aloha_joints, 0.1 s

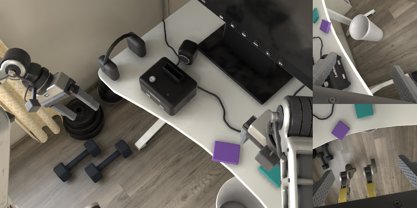R joints 113 31 -99 75 -72 98 -136, 514 -174 330, 0 0 -100, 0 -100 0, 110. L joints -30 61 25 131 -87 68 -115, 322 255 154, 28 -61 -74, -57 52 -64, 94. Torso joints 415. Camera 266 -194 977, 24 36 -90, 75 -66 -6
[-0.518, 1.068, 0.439, 2.292, -1.512, 1.189, -2.002, 0.85, 1.970, 0.536, -1.725, 1.306, -1.254, 1.711, -2.376, 1.00, 0.415]

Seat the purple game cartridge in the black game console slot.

[-0.371, 1.010, 0.166, 2.241, -1.577, 1.014, -1.835, 0.83, 1.971, 0.535, -1.725, 1.304, -1.253, 1.713, -2.377, 1.00, 0.414]
